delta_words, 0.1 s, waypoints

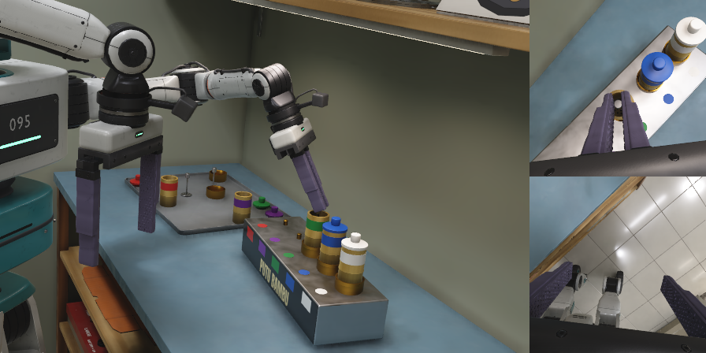R -164 376 879, 0 100 0, -38 0 -92, 128. L 152 444 1297, 46 88 -15, -31 0 -95, 11. Base. Camera 637, 3 29 96, 100 -9 0

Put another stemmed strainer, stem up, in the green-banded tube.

R left 1 near 1 L down 2 close 11 B500500500
